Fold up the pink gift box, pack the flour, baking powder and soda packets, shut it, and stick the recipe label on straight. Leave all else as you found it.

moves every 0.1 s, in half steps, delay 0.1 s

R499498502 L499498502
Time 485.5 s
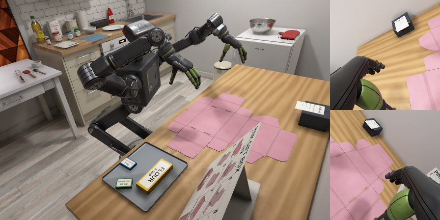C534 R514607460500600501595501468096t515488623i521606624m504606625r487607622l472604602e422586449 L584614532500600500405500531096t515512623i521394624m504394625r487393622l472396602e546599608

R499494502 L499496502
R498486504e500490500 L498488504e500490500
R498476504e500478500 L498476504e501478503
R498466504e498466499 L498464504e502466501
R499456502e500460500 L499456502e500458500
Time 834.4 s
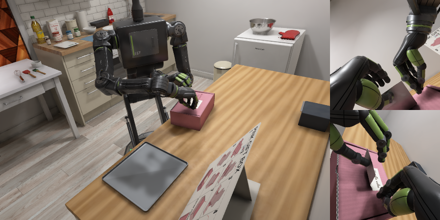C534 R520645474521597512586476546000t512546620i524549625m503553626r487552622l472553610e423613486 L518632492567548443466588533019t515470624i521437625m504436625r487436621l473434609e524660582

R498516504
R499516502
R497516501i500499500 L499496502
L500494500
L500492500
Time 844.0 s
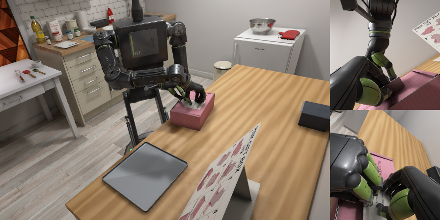C534 R527647487503600501582497558025t515527624i521567626m504567625r488568621l472570610e436607487 L516644491559560446452580537000t515460624i521448625m504450625r488453622l473451609e520661584

L497494501499500502500t501491497i500505498m500502499r500502499
Rt501499501 L500490500504500511500t500497499i500502499m500501500r500501500
Ri501500500 L500484500511500520500t500501500i500499500m500499500r500499500l500499500
L500484500513502525500t500503500i500496500m500496500r500496500l500496500
Rt501498500 L497486501514502528500t500504499i500494500m500494500r500494500l499495500
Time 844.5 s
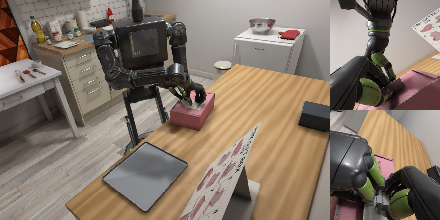C534 R527646487502600501582498558026t515527625i521568626m504568625r488568621l472570610e436607487 L516643491554567449447574540000t515463625i521449625m504450625r488453622l473451609e518661583

L497490503513500530500t501506499i500490500m500489500r500487500l500487500
L494492504513500530500t500505499l500490500e473496477
L493494506515500531500r500491500e485494469
L490492507513500530500t500503499l500495500e495492463
Rt499498501 L488494508513500525500e497492466
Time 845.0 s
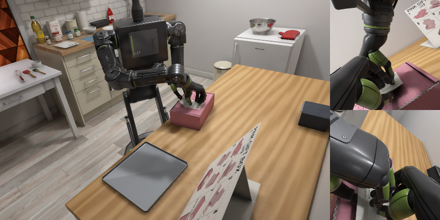C534 R527647487502600501582498558026t516527624i521567626m504568625r488568621l472570610e436607487 L516643491534584459430552549017t515470624i521438625m504439625r488439622l473438609e512660578

L483492508509502519500t501503500m500499501e496494474
Rt498498501i499500500 L483490510507502514500e496494479
Rt496498501 L483492510506500511500e498494479
Rt496498501 Lt500499501
Rt496497501 Lt500497500
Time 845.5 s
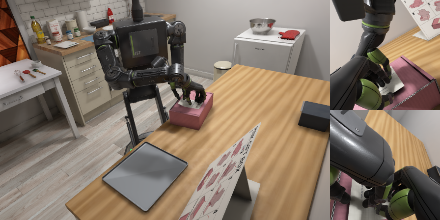C534 R527647488502600501582498558026t517527624i521568626m504568625r488568621l472570610e436607487 L512643494519592466423536552020t515472624i521438625m504437626r487438622l473435609e512659572

L503500499t500496500
Rt496497500i501500500
Rt496496500
Rt495496500
L503500499
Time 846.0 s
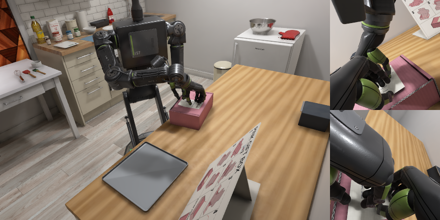C534 R527647488502600501582497557026t516527624i521567626m504568625r488568621l472570610e436607487 L512643494519592466422535552016t516469624i521438625m504437626r487438622l473435609e512658572

L503500497
Rt498500501i500498500m500499500
Rt499505499i500496499m500498499
Rt500510498i500494498m500497499
hold
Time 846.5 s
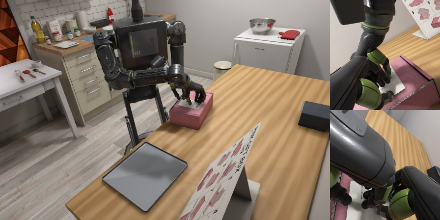C534 R527647488503600501582497557024t516527624i521566625m504567625r488568621l472570610e436607487 L512643493519592466422535552016t516468624i521438625m504437626r487438622l473435609e512658571

R501514503t499506499i500498500 L502486510497496497500e511498490
R502496505503496499500 L501462527495488487500e523490473
R509484504t499503500i500501501 L509450543493484482500e519490476
R521476498t499500500i500502500m500501500 L522456555494484484500e502500501
R525484493t499493502i500505501m500503501e529478504 L532466562495484487500e491508525
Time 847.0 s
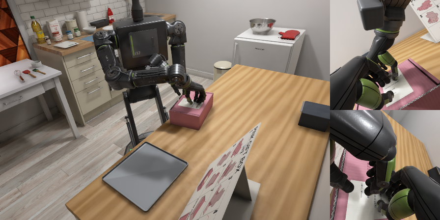C534 R527646487502600502581497559015t516534622i521562625m504564624r488568621l472570610e437607487 L513636498528589465422543545016t516468624i521438625m504437626r488438622l473435609e515657568

R526500492e528476506 L535474564495484487500e485512539
R518516493e522484505 L538480563496482485500e478514554
R508524497e509496504 L541486560496482483500e476514564
R500518500e502502501 L533490545498486486500e483508554
L516496522499492493500e492504527
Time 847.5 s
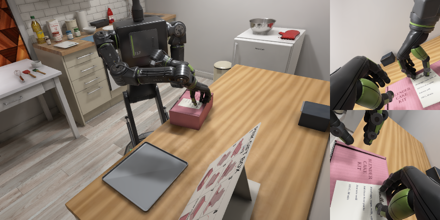C534 R533646485503600502581496559026t516526624i521567626m504567625r488568621l472570610e443602488 L524630514545583466422555531016t516468624i521438625m504437626r488438622l473435609e511660580

R498510499
R498496499t500499501e496488494
R487484505e480480485
R467472516
R448474529
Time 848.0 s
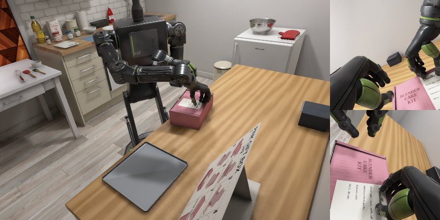C534 R532645485502600502581497559026t515526625i521567626m504567625r488568621l472570610e441599487 L527629517549581468423557528016t516468624i521438625m504437626r488438622l473435609e510661583

R433484534
R436500531
R453512523
R471518516
R488520508
